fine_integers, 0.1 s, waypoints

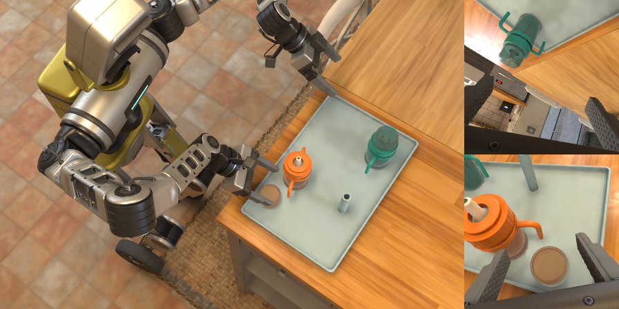R 460 -10 95, 72 19 -67, 26 -97 0, 80. L 497 265 235, 74 7 -67, -27 94 -21, 110. Base. Camera 658 -483 1334, -23 37 -90, 89 45 -5
46006,-1039,9523,-27551,-3615,-12288,7996,49670,26489,23454,-4230,22648,-983,11000,0,0,0

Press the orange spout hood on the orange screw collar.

46034,-1078,9021,-27552,-3617,-12288,7996,49603,26376,23450,-4215,22667,-971,11000,5,-7,-1
